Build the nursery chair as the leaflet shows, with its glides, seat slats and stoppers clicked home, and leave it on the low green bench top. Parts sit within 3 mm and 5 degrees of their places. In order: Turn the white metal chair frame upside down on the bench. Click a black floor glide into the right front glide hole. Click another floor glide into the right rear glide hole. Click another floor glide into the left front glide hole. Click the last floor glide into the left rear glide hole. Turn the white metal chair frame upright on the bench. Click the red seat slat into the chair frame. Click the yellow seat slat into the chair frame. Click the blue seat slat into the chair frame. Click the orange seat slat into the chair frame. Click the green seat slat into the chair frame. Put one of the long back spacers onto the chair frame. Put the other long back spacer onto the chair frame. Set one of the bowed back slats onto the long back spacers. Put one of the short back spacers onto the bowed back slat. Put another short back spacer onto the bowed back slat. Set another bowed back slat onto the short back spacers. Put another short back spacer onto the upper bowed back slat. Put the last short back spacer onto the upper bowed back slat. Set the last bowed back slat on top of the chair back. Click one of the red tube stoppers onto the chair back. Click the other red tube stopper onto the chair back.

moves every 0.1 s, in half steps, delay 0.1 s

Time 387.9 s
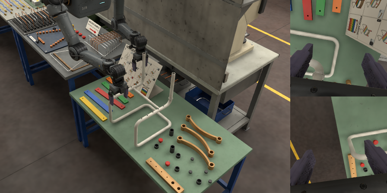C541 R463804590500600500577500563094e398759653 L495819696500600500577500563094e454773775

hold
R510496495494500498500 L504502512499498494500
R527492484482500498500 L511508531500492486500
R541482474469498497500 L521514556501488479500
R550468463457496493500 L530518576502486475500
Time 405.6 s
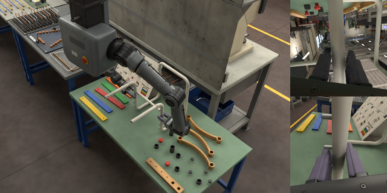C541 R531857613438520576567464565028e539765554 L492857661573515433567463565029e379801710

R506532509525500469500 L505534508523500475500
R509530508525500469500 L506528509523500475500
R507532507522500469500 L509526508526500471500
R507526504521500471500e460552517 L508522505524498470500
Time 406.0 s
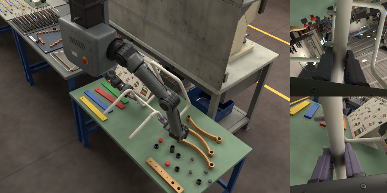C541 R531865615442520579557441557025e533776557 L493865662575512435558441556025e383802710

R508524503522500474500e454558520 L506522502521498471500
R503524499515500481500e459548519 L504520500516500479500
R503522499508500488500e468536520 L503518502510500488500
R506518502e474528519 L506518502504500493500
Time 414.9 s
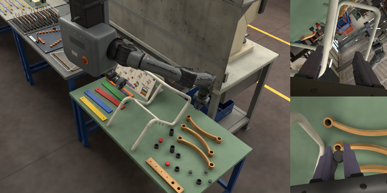C541 R591847630492598517578517440021e555741569 L480862680572515432555428542056e375794722

R468460591488516497500
R473462583489516495500
R479470562491512496500
R485480542494508498500
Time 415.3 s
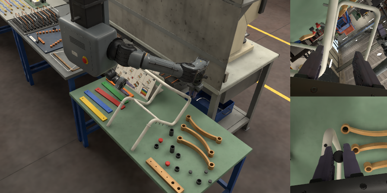C541 R585839648497599510571509430021e558741581 L480862680572515432555428542056e375794722

R491492521
R497498505
hold
hold
R503512509
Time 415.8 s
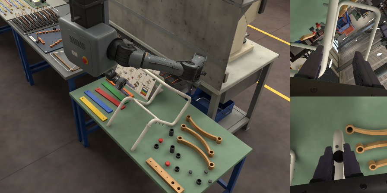C541 R584837650497600509570508429021e558741583 L480862680572515432555428542056e375794722

R508524517
R509526520
R508522517
R505514510
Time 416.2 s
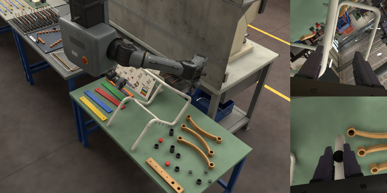C541 R586842654497600509570508429021e558743589 L480862680572515432555428542056e375794722

R502508501
R495506497
R492508495
R493512493
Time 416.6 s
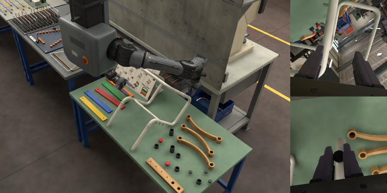C541 R585844654497600509570508429021e558744588 L480862680572515432555428542056e375794722

R493512493
R490514494
R492512495
R493510496
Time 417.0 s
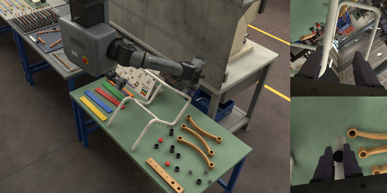C541 R584846653497600509570508429021e557745587 L481862680572515432555428542056e375794722

hold
hold
R498504499
R502498501
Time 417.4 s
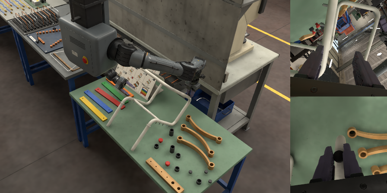C541 R584846653497600509570508429021e557745587 L481862680572515432555428542056e375794722

hold
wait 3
R502498501500500500515
hold
hold
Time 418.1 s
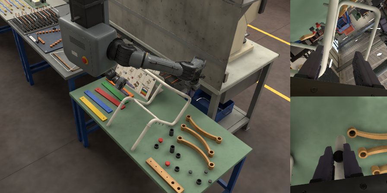C541 R584846653497600508570508429021e557745587 L480862680572515432555428542056e375794722

hold
hold
hold
hold
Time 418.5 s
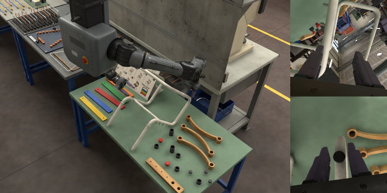C541 R584846653497600509570508429036e557745588 L480862680572515432555428542056e375794722

hold
R501476498
R503452495500502500503
R507442471498510499500
R505446444497520501500
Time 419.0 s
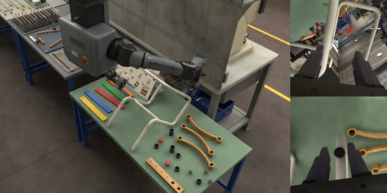C541 R585839652498600509569508428036e558741583 L480862680572515432555428542056e375794722

R500468412495532497500
R497492391493540493500
R491512380494544491500
R489522384493544488500
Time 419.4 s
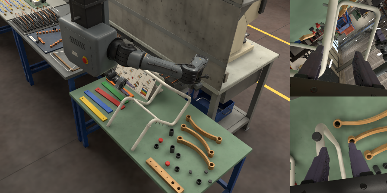C541 R585833631503600505548503413039e554737563 L480862680572515432555428542056e375794722

R488532385491542487500
R487538387490542486500
R487542387491542485500
R488546390492540483500
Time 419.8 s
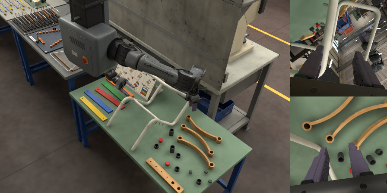C541 R582841606514599495517493402039e548734549 L480862680572515432555428542056e375794722

R488550390491540480500
R487552391492540478500
R488552393492538478500
R490554394491538477500
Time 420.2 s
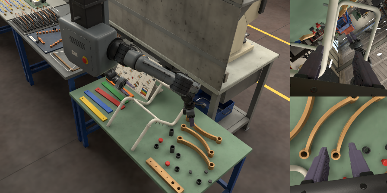C541 R579852582525595483484487402039e544733542 L480862680572515432555428542056e375794722

R490556394492538476500
R491556396493538474500
R492556395491538473500
R492558395490536472500e508538522
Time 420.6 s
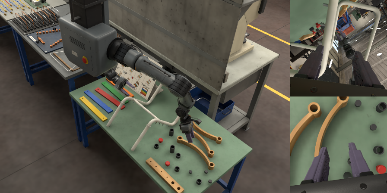C541 R577865558535588468454487412039e543738542 L480862680572515432555428542056e375794722

R492558397491536470500
R497558401493534470500
R495560404492530471500
R495556419492526476500
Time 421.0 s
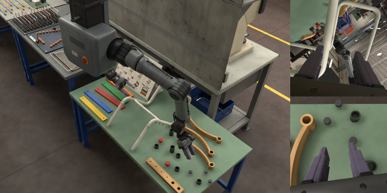C541 R576878535543577452430495429039e543750548 L480862680572515432555428542056e375794722

R498552451495516485500
R503544481499506494500
R502526497
hold
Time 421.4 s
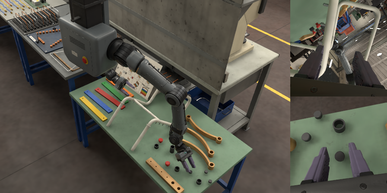C541 R576888525545571446423501436039e541761553 L480862680572515432555428542056e375794722

hold
hold
R504510498
R507522497
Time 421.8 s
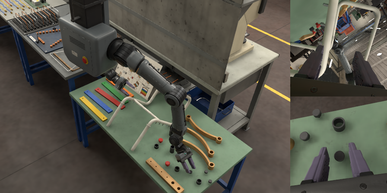C541 R576889525545571446423500436039e541762554 L480862680572515432555428542056e375794722

R504524498500502500500
R504522498
hold
hold
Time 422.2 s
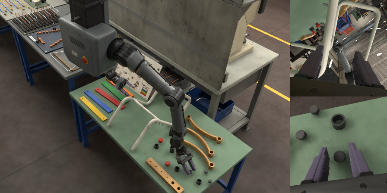C541 R577894525545571445422500437039e540766556 L480862680572515432555428542056e375794722

R500500500
R500500500499500502461
hold
hold
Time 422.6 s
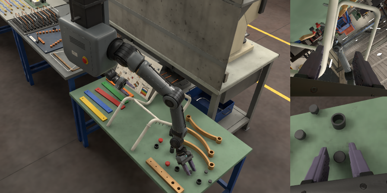C541 R577894525544571445422499437039e540766557 L480862680572515432555428542056e375794722

hold
hold
hold
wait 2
R500478500
